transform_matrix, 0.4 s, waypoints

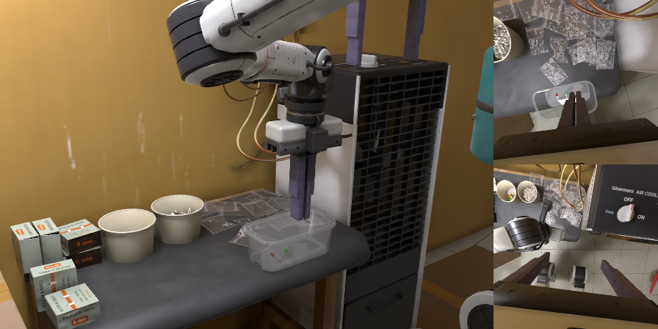R 406 -63 343, 0 0 -100, 0 -100 0, 128. L 457 60 73, 1 1 -100, -8 -100 -1, 4. Camera -177 616 441, 78 -54 -32, -57 -82 1
right matrix: 1.000 0.000 0.000 0.406 0.000 -1.000 0.000 -0.063 0.000 0.000 -1.000 0.343; gripper: 0.128
left matrix: 0.997 -0.082 0.005 0.457 -0.082 -0.997 0.006 0.060 0.005 -0.006 -1.000 0.073; gripper: 0.004

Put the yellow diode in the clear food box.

left matrix: 0.996 -0.084 0.006 0.456 -0.084 -0.996 0.006 0.061 0.005 -0.006 -1.000 0.020; gripper: 0.000
